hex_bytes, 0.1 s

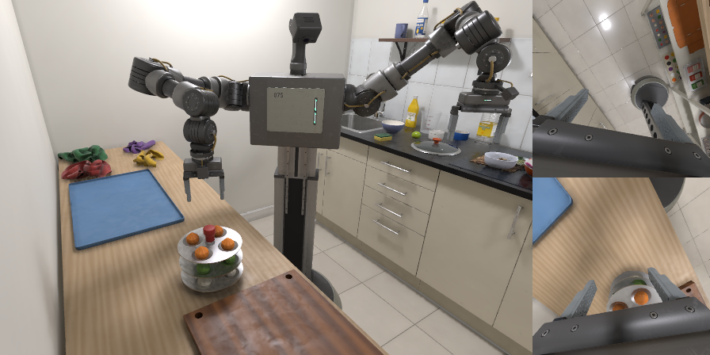R -189 449 899, 0 100 0, 99 0 14, 90. L 584 253 877, 0 100 0, -99 0 17, 110. Base. Camera 643, 0 39 92, 100 0 0

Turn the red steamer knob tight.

8218028018008008002DD800800800800800800000800800800
